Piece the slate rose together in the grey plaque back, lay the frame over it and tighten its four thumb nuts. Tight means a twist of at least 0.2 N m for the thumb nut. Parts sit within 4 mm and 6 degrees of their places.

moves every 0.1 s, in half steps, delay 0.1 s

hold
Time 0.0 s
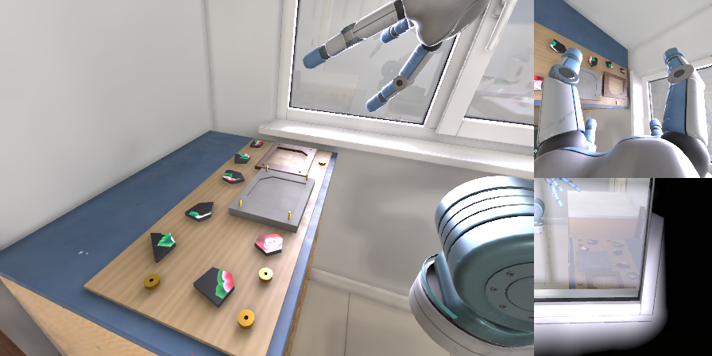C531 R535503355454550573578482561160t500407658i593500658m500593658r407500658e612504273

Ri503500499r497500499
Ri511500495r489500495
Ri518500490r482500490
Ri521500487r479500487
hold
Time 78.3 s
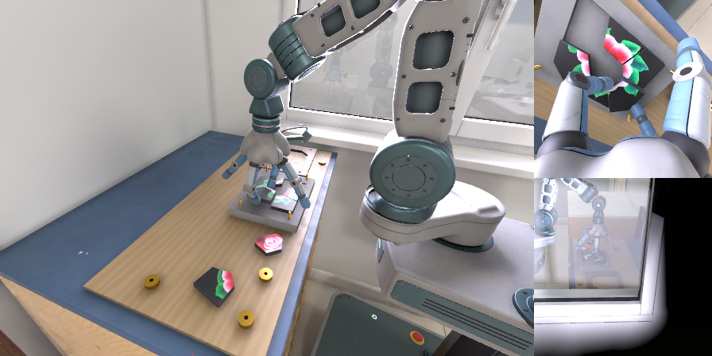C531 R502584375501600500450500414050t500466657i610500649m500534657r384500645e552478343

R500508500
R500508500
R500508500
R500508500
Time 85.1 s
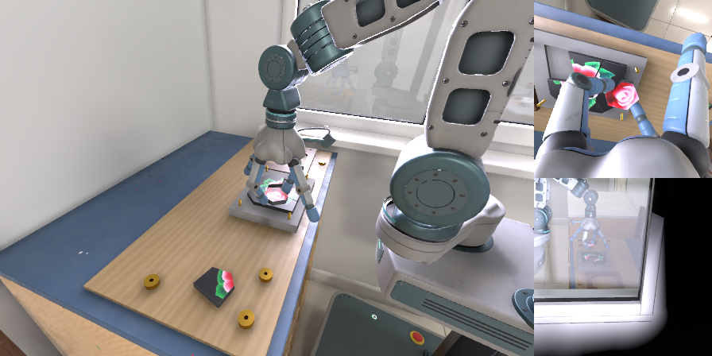C531 R508578366500600500416500446046t500468657i616500646m500533657r390500649e562477330

R509508568500600500500
R507512563500590500500
R506516552500576500500
R503516536500550500500
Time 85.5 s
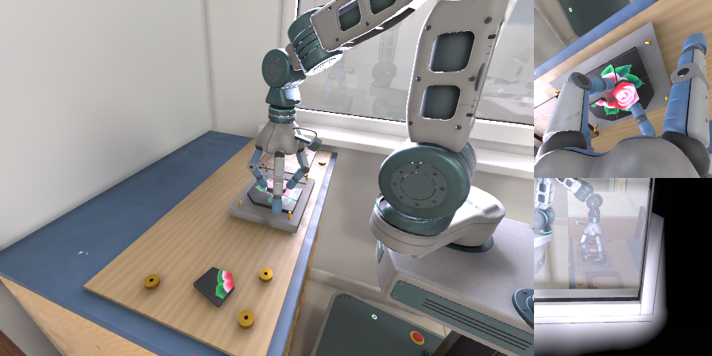C531 R510580381500600500402500518046t500468657i616500646m500533657r390500649e555478339

R502514519500526500500
R501508506
hold
hold
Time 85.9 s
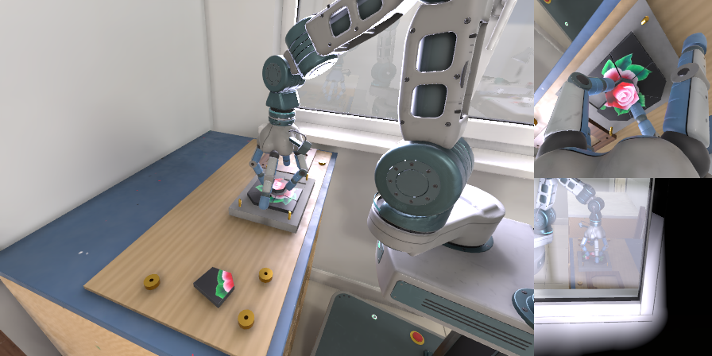C531 R510582384500600500405500530046t500468657i616500646m500533657r390500649e554479342

R500500500501500502500
R501502502
R503502503
R501504502
R500506500
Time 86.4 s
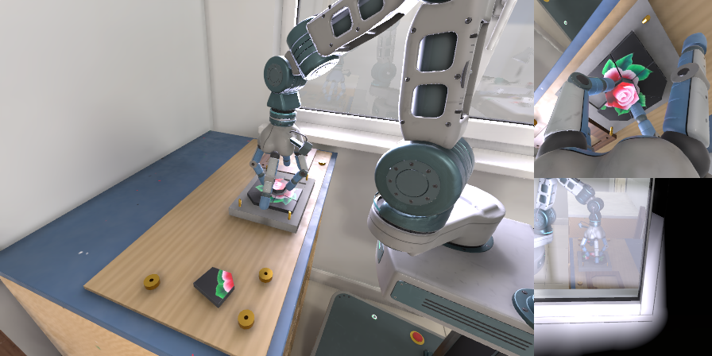C531 R511583384499600500405499530046t500468657i616500646m500533657r390500649e554479342

R500506500
R500504500
hold
hold
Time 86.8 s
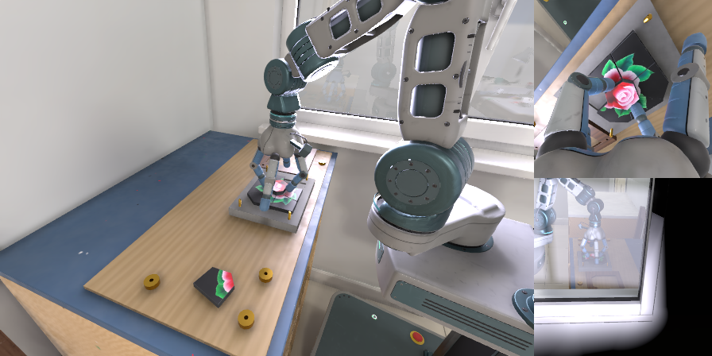C531 R511584384499600500405499530046t500468657i616500646m500533657r390500649e554479342

R500500500
hold
Rt500502500m500496499r501500500
Rt500501500m500499500r501500500
Rt500499500m500501500r499500500
Rt500496500m500503500r499500500
Rt500494500m500505500
R499490498t500491500i504500497m500507500r494500495
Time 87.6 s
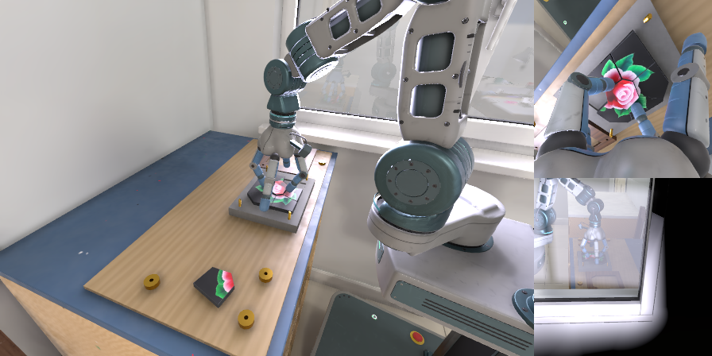C531 R511584384499600500405499530050t500466657i616500646m500535658r390500649e554479342

R498476490503496503500t500491500i506500495r491500493
R489456470513482514500t500496500i506500495r489500492
R480442446522468523500i505500495r492500493
R471436421532454532500t500501500m500501500e596496386
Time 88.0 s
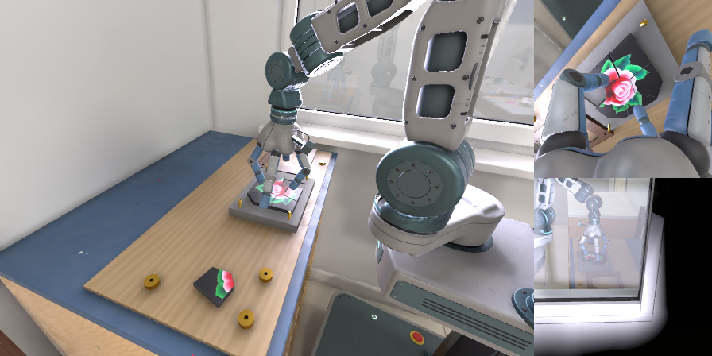C531 R509577380492600506403491521065t500457657i621500641m500541658r380500642e563477331

R464442402540444535500t500501500r497500497
R460456388538440531500
R455474386530440524500i501500499e576504450
R451490386523440516500e544498471
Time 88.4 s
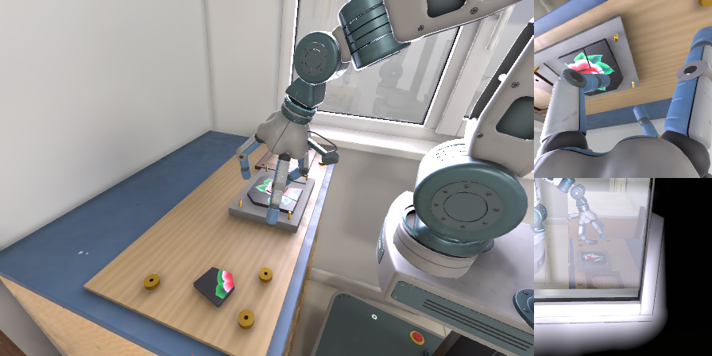C531 R500566360464591522408469476064t500458657i623500639m500542658r376500638e583478313

R451502382519440509500e517496488
R451518388513442490500
R448532396507444468500
R448548405499444445500
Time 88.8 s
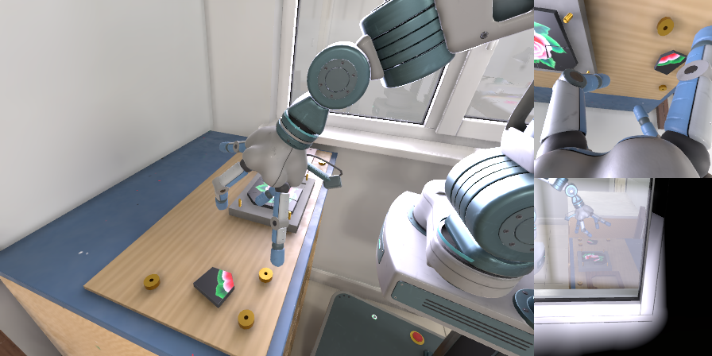C531 R490568336457589515427475436064t500458657i624500638m500542658r376500638e577477314

R454558413494448433500
R465562437491460442500
R476560458491472460500
R491544480491486480500
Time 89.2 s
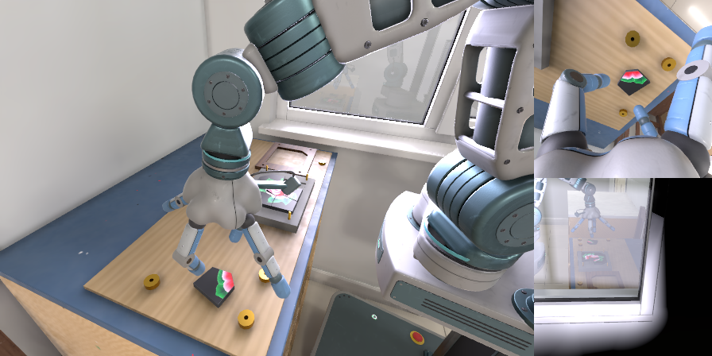C531 R482580319494600503447500415064t500458657i624500638m500542658r376500638e548483316

R496528495495496494500
R499512503
R501504502
hold
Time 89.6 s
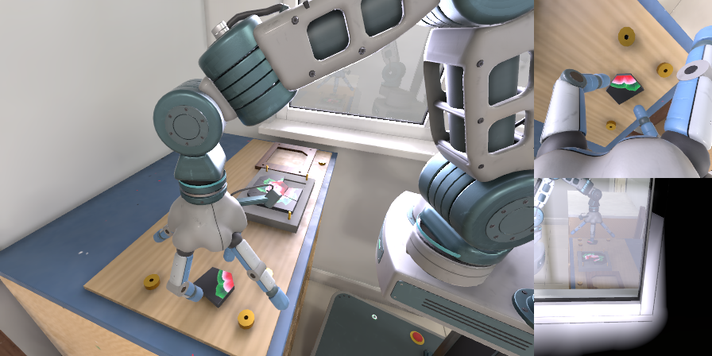C531 R481586317500600501451501413064t500458657i624500638m500542658r376500638e544485317

hold
hold
hold
R501502502
R501506502500498500500
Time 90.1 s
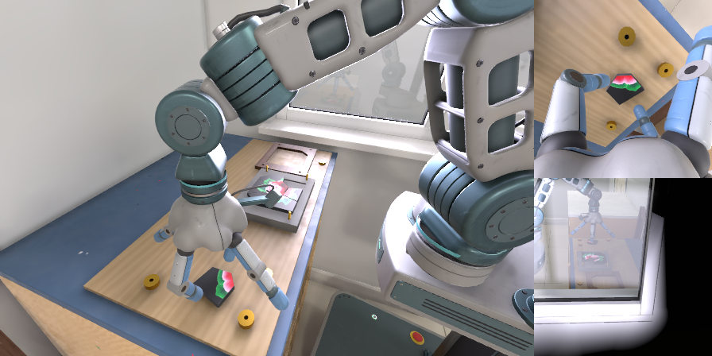C531 R481586317500600500451500413064t500458657i624500638m500542658r376500638e544485317

R500510500
R500512500
R503512501
R503510501
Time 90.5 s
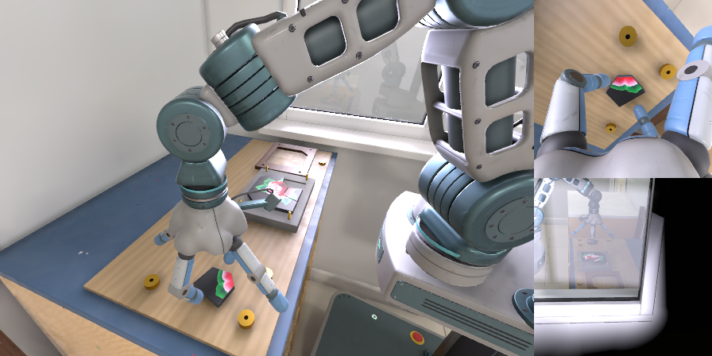C531 R481588317500600500452500413064t500458657i624500638m500542658r376500638e543485317

R500510500
R500512500
R500512500
R500510500
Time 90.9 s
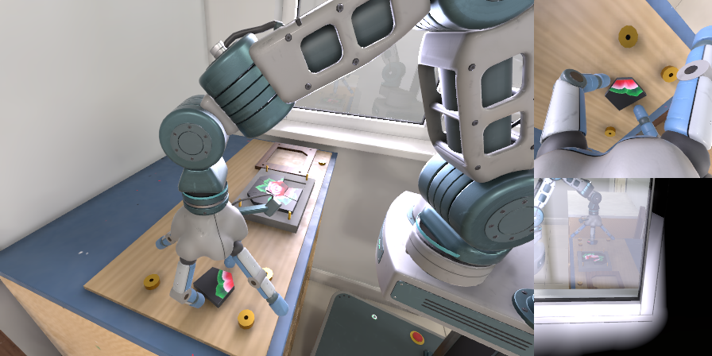C531 R481590317500600500452500413064t500458657i624500638m500542658r376500638e542486317

R500506500
R500504500
hold
hold
Rt500512500m500488500
